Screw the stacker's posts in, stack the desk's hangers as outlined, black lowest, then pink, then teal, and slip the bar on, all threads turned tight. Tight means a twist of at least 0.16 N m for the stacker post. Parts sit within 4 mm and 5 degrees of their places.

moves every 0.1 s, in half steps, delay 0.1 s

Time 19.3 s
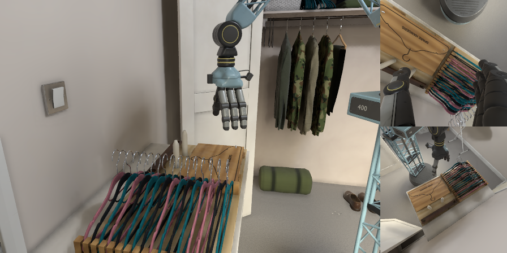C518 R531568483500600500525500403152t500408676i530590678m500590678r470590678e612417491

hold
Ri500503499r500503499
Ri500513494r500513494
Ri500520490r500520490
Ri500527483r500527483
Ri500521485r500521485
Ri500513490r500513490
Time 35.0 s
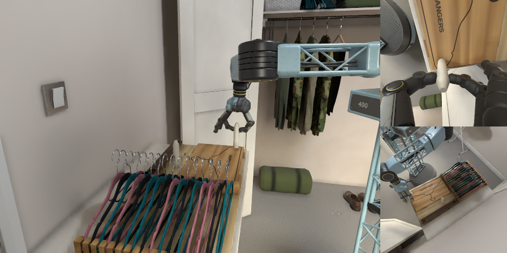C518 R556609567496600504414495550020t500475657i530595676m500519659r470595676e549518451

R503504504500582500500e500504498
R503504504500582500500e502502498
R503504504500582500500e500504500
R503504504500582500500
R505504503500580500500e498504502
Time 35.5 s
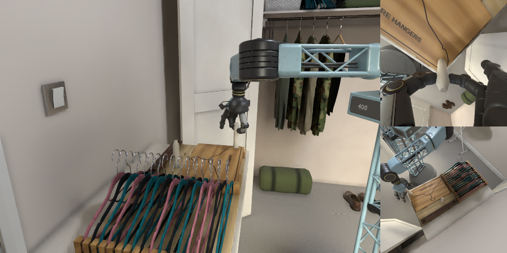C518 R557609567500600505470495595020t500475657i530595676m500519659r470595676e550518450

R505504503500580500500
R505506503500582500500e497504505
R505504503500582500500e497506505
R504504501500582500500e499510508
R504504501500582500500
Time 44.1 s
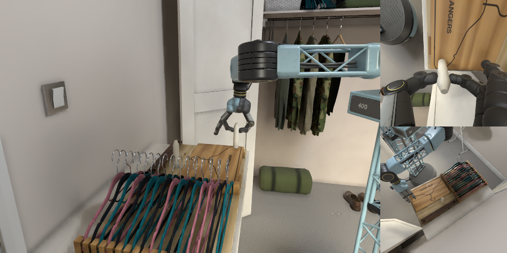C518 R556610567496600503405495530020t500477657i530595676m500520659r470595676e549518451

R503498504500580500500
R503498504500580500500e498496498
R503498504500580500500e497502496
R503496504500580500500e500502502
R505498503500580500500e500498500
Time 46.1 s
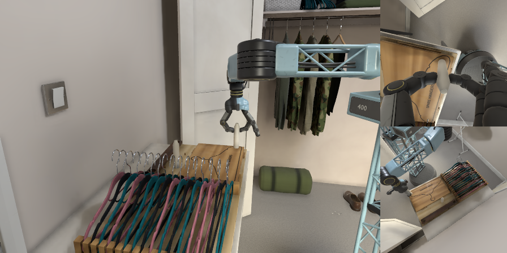C518 R557610567505600498599495485020t500476658i530595676m500520659r470595676e549518454

R504498497500584500500
R504498497500586500500e501494506
R504498497500586500500
R504496497498576500500e499498504
R502498498498564500500
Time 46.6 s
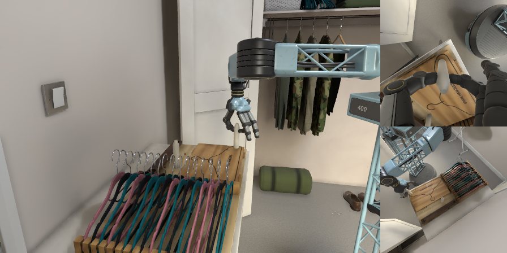C518 R557610566502600495560495420020t500476658i530595676m500520659r470595676e549517456

R502498498500538500500
R503498495500514500500
hold
R502498498
Rt500510495m500486493
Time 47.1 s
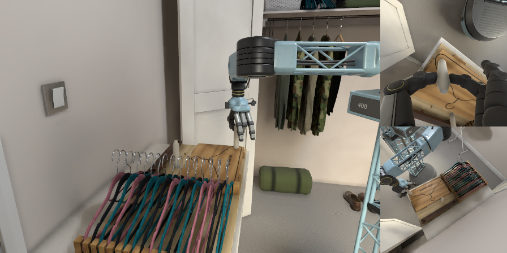C518 R557610566501600495532495405020t500476658i530595676m500520659r470595676e549516457

Rt500504499m500494498
Rt500499500m500499500
Rm500500499
R502500498500496500500t500500499m500501499
R502500498500490500500t500500499
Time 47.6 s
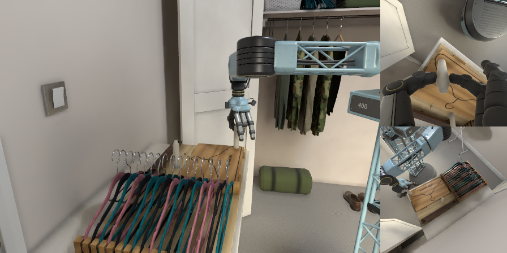C518 R557610566501600494533495406024t500474658i530595676m500521660r470595676e549516457

R502498498500482500500t500498500m500502500e500508500
R502498500500464500500t500494500i500508496m500506500r500508496
R502500500500444500500i500517491r500517491e501506496
R502500502500428500500i500517490m500505501r500517490e499506496
R502500502500418500500t500500499i500516489r500516489
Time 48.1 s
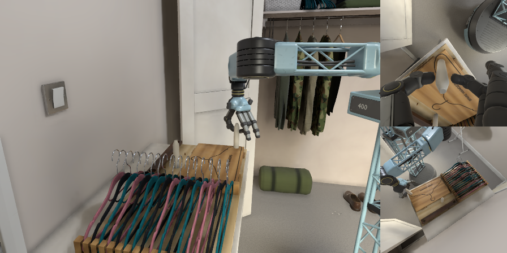C518 R558610566502600495562494421034t500469658i530607670m500526659r470607670e549517456

R500498502500416502500t500501500i500513490r500513490e501502494
R502504502500416500500i500510492r500510492
R500498502502414500500i500506495r500506495e500508490
R498496502502414500500
R500502502500416500500i500502498r500502498e500502490
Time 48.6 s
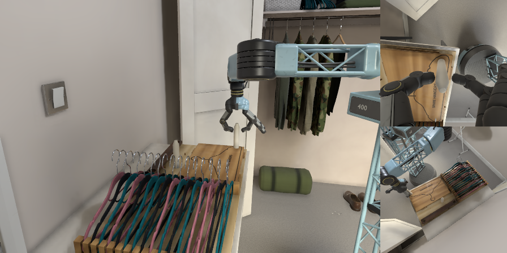C518 R558609567505600498599495488035t500469658i530623658m500528660r470623658e549518455

R498502500500416500500e501508492
R500498502500418500500
R500498502500418500500e500502490
R500500502500418500500
R498500500502418500500e500504490
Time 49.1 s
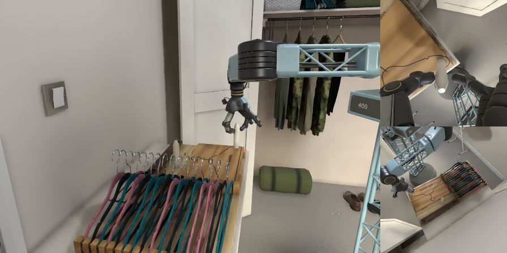C518 R558610567505600502580495560035t500469658i530624657m500528660r470624657e549518453

R498498500500418502500
R498500500500418500500e501500492
R498502502500420500500e501502492
R498500500500420500500e499504494
R498496500500422500500
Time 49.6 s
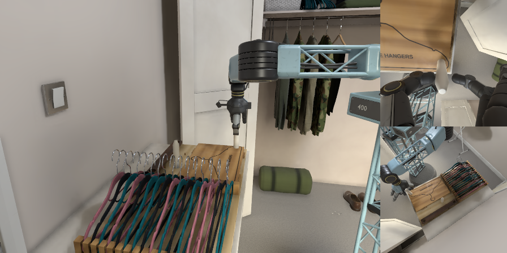C518 R557610568502600505517495598035t500469658i530624657m500528660r470624657e550518451

R500500500500422500500e501498496
R500504498500422500500
R498498498500422500500e500500500
R498494500500422502500e500498498
R500502500500422500500e498506502
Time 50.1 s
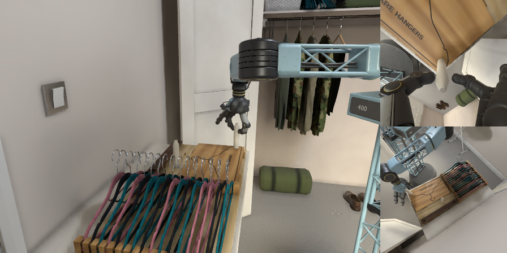C518 R557609568499600505448495585035t500469658i530624657m500528660r470624657e550517450

R500502498500420500500
R498498498500420500500e499498506
R502502498500420500500e501508504
R500500498500418500500e499510504
R500500498500418500500
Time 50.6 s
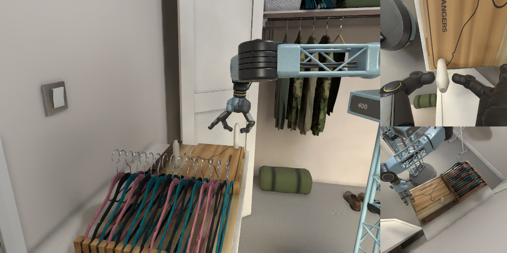C518 R556610567495600503404495527035t500469658i530624657m500528660r470624657e549518451

R500496500500418500500e499498508
R502504498500418500500e499508508
R499500496500420500500t500502500m500498500e499512506
R500498498500428500500t500505500m500495500
R502500500500438500500t500508500m500492500e499504506
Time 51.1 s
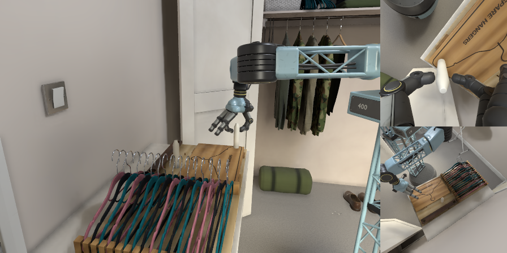C518 R556610566495600499411495455034t500470658i530624657m500527660r470624657e549520453

R500500500500462500500t500510500m500495500
R500500500500484500500t500498500m500495500
Rt500498499m500497499
Rt500504496i500495504m500488494r500495504
Rt500511494i500493506m500482490r500493506
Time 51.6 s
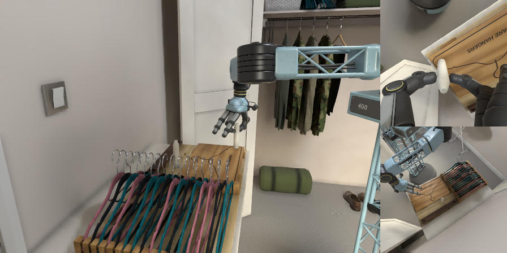C518 R557610566495600498425495435024t500473658i530624657m500520660r470624657e549520454

Rt500514493i500492506m500480488r500492506
R500498500500504500500t500515494i500492506m500479489r500492506
R500496500500526500500i500492506r500492506e500500498
R500498500500552500500i500492505r500492505
R498498500500570500500t500513494i500492505m500480489r500492505e499496494
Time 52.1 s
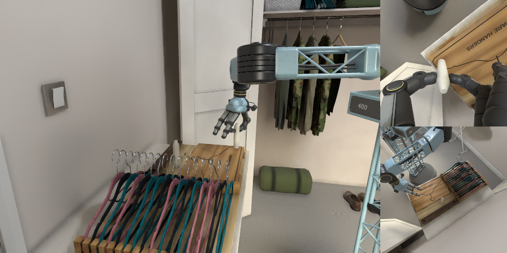C518 R557610566495600498417495445020t500475657i530612666m500519660r470612666e549520454

R498498502500580500500t500512494i500492505r500492505
R498498502500582500500i500492505m500481490r500492505e501494492
R500498502500582500500t500511495i500492504m500482491r500492504e501494492
R500498502500582500500i500491504m500483491r500491504e501496492
R500498502500580500500e501494492
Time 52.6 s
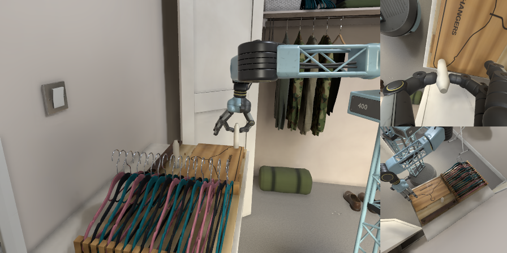C518 R556610567495600502401495514020t500475658i530600674m500519660r470600674e549519452

R501498504500580500500t500510495e501498492
R501498504500580500500
R501498504500580500500e500498498
R503500504500580500500
R502500502500580500500e497502496
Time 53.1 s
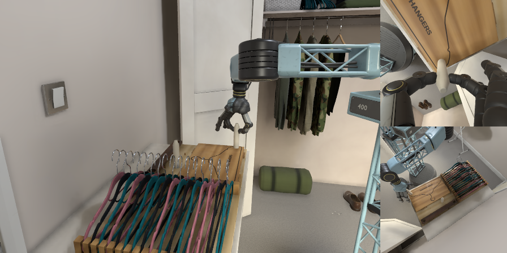C518 R557610567498600505437495577020t500475658i530595676m500519660r470595676e550518450

R502498502500580500500e500504502
R502498502498580500500e500502500
R504498501500580500500
R504498501500580500500e499502504
R504500501500580500500
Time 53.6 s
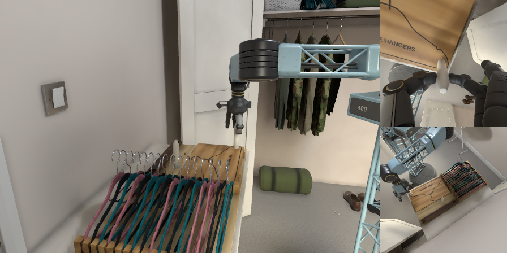C518 R557610567502600506505494600020t500475658i530595676m500519660r470595676e550518450

R504500501500580500500e497502505
R504498501500580500500e500506510
R504498499498580500500e499502508
R504498499498582500500e498500511
R504498499500582500500
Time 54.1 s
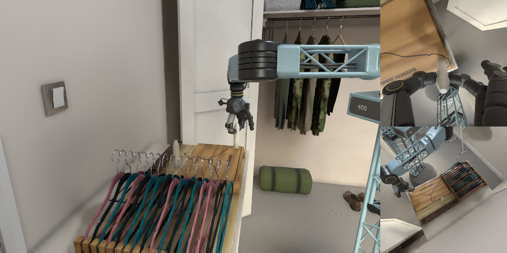C518 R557610567505600503571495570020t500475658i530595676m500519660r470595676e549518451

R504500499500582500500e499498508
R504500499500582500500e500502510
R504498499500584500500e499504508
R504498497500584500500
R504498497498584500500e499492508
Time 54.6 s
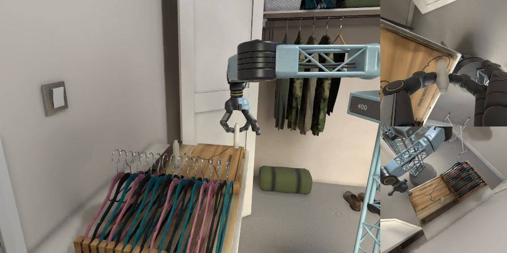C518 R558610567506600499600494502020t500475658i530595676m500518660r470595676e549518453

R504498497498582500500e499496508
R502498498500582500500e500502510
R502500498500584500500
R502500498500586502500e500496510
R502498498498584502500
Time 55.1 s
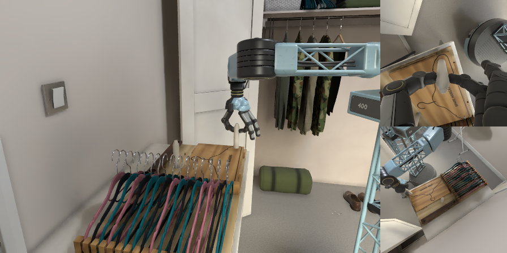C518 R558610566503600496573495432020t500475658i530595676m500518660r470595676e549517456

R502498498498574500500e501496504
R502498498500554500500
R502498498500528500500
hold
hold
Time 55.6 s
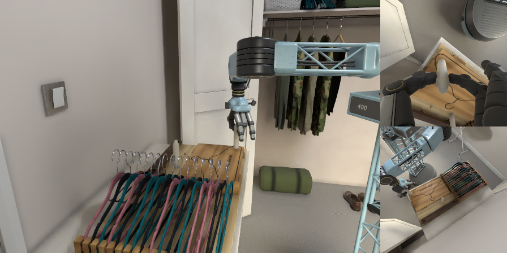C518 R557610566500600495532495405020t500475658i530595676m500518660r470595676e549516456

hold
Rt500507497m500490495
Rt500501499m500498499
R502498500500498500500t500499500m500500501
R502498500500496500500m500501500
R502500500500490500500t500499500
R502500500500480500500m500501499
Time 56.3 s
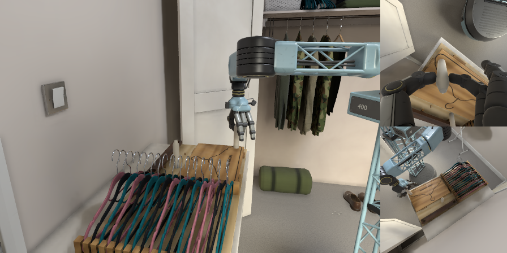C518 R557610566500600495533495406024t500473658i530595676m500520661r470595676e549516457

R502500500500460500500t500496500i500502499m500504499r500502499e500510498
R502500500500442500500t500494500i500513493m500509500r500513493
R500500500500426500500t500494500i500520489m500507500r500520489e501506494
R500500500500418500500t500498500i500517490r500517490e499506494
R502500502500416500500t500501500i500516489m500501500r500516489
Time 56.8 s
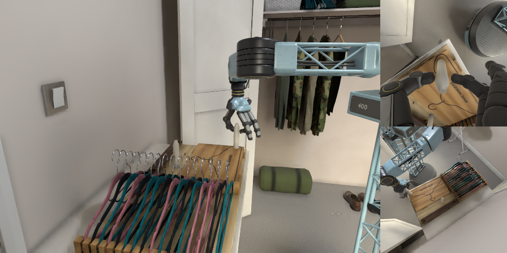C518 R558610566502600495568495427036t500468658i530607670m500527660r470607670e549517456

R500498502500416500500t500502500e500500490
R502504502500414500500t500502500i500508494r500508494e500508490
R498498502502414500500e500510490
R501496504502416500500
R500502502500416500500e501500492
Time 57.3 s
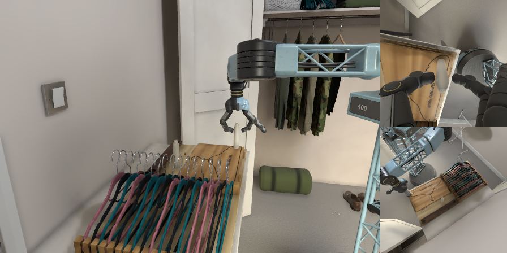C518 R558610567505600498600494497036t500469657i530624657m500528660r470624657e549518454

R498500500500418500500e501506492
R498498500500418500500
R500498500500418502500e501500492
R500500502500418500500
R498500500502418500500e501502494
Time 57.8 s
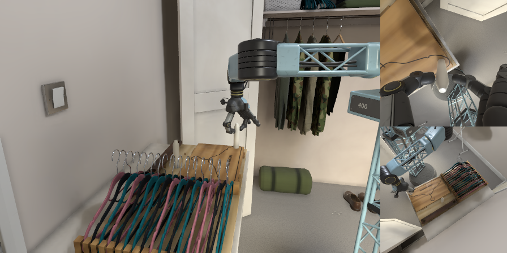C518 R558610567505600502574495567035t500469657i530624657m500528660r470624657e549518452

R496500501500418500500e500500490
R500500500500420500500
R498500500500422500500e499500496
R500500500500422500500
R500500500500422500500e502502498
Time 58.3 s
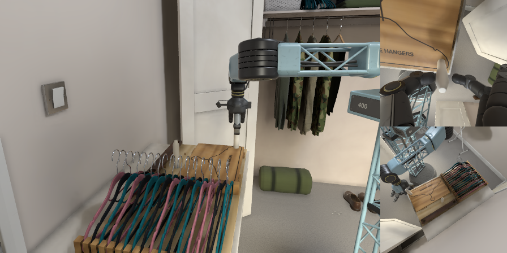C518 R557610568502600505509495599035t500469657i530624657m500528660r470624657e549518451

R500500500500422500500
R498498498500420500500e500502500
R496496499500420502500
R500504498500422500500e500506502
R500502500500422500500e498508502
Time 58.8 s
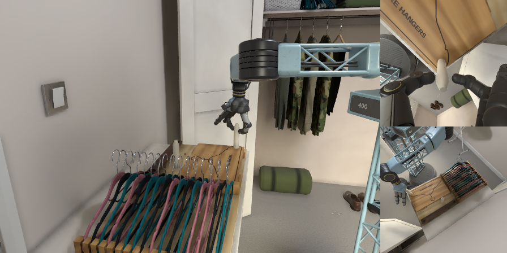C518 R557610567498600505440495580035t500469657i530624657m500528660r470624657e550517451

R500498498500420500500
R500496498500418500500e499496508
R502504498500418500500e499512508
R500500498500418500500
R500498498500420500500e500506510
